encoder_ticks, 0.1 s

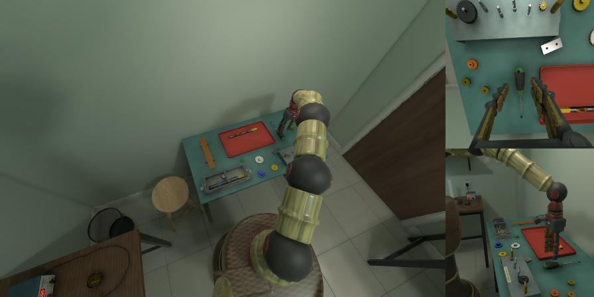R joints 27 60 17 45 0 57 -39, 738 -364 843, -1 0 -100, -21 98 0, 54. Torso joints 266. Base. Camera 51 176 1746, 54 -8 -83, -15 -99 0
2358,2731,2247,2565,2046,2695,1603,54,266,0,0,2048

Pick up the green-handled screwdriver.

2358,2753,2247,2555,2046,2685,1603,45,266,0,0,2048
